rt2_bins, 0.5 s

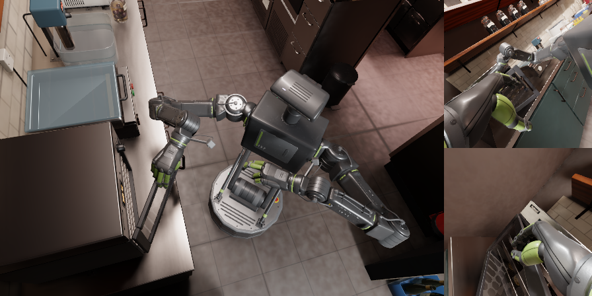R 479 -265 1173, 46 3 -89, 89 5 46, 4, tips 15 37 124, 23 56 125, 7 56 126, -10 40 66, -22 39 60. L 284 -12 1173, 3 -50 -87, -8 86 -50, 90, tips 15 5 124, 24 -99 126, 7 -99 125, -10 -40 66, -21 -39 60. Camera 731 -9 2071, -46 -16 -87, -49 87 10

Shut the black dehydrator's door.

0 151 69 126 130 91 107 246 128 128 128 128 128 128 128 128 128 128 128 128 128 128 128 128 127 128 128 128 128 17 128 128 128 128 128 128 128 128 128 128 128 128 128 128 128
